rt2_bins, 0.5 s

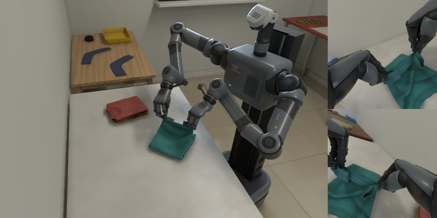R 507 -154 900, 12 27 -96, 91 36 21, 0, tips 15 41 124, 24 48 124, 6 51 125, -13 48 121. L 446 -26 900, 26 -9 -96, -94 -25 -23, 0, tips 16 -37 124, 24 -50 125, 6 -50 125, -13 -48 121. Base. Camera 1124 664 1671, -49 -65 -58, -81 59 2

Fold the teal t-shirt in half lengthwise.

0 151 139 152 124 136 128 255 128 128 128 128 128 128 128 128 128 128 128 128 154 140 153 125 137 128 254 128 128 128 128 128 128 128 128 128 128 128 128 128 128 128
